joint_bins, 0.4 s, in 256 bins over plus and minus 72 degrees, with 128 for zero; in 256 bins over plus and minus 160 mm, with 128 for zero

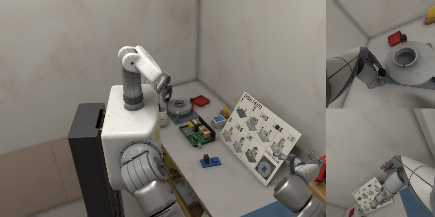R joints 29 42 -5 110 -97 57 -116, 578 -105 436, -7 97 -24, 99 4 -12, 104, tips 9 -10 133, 25 112 135, 7 113 135, -11 113 131. L joints -13 29 63 96 29 -79 -2, 181 828 90, 0 -1 -100, -59 -81 1, 19, tips 15 -27 134, 16 -76 135, 7 -47 75, -11 -44 67. Torso joints 810. Base. Camera 145 -897 1165, 0 83 -55, 100 -3 -4

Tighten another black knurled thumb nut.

128 128 128 128 128 128 128 255 128 128 128 128 128 128 128 128 128 128 128 128 152 122 128 119 61 114 193 47 128 129 128 128 128 128 128 128 129 128 128 130 128 128 128 128
